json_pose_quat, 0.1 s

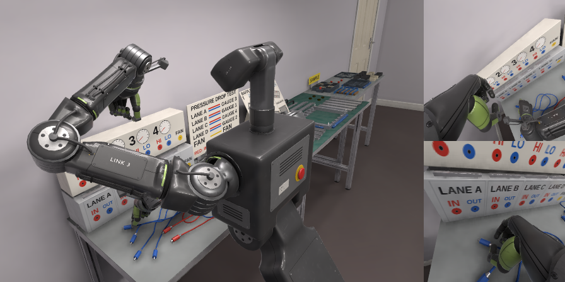R 465 193 28, 26 38 -89, 80 -59 -1, 4, tips 17 33 106, 18 61 108, 7 43 74, -9 40 65, -21 39 60. L 395 158 437, 0 0 -100, -100 0 0, 4, tips 17 -33 106, 18 -61 108, 6 -44 74, -10 -40 66, -22 -39 60. Base. Camera -363 602 738, 63 -66 -42, -74 -67 -6
{"right": {"position": [0.465, 0.193, 0.028], "rotation": [0.112, -0.868, -0.437, -0.207], "gripper": 0.004, "thumb": [0.017, 0.033, 0.106], "index": [0.018, 0.061, 0.108], "middle": [0.007, 0.043, 0.074], "ring": [-0.009, 0.040, 0.065], "little": [-0.021, 0.039, 0.060]}, "left": {"position": [0.395, 0.158, 0.437], "rotation": [0.002, 0.707, -0.707, 0.000], "gripper": 0.004, "thumb": [0.017, -0.033, 0.106], "index": [0.018, -0.061, 0.108], "middle": [0.006, -0.044, 0.074], "ring": [-0.010, -0.040, 0.066], "little": [-0.022, -0.039, 0.060]}, "base": [0.000, 0.000, 0.000]}

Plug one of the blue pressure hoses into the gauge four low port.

{"right": {"position": [0.463, 0.195, 0.023], "rotation": [0.111, -0.869, -0.435, -0.209], "middle": [0.006, 0.043, 0.074]}, "left": {"little": [-0.021, -0.039, 0.060]}}
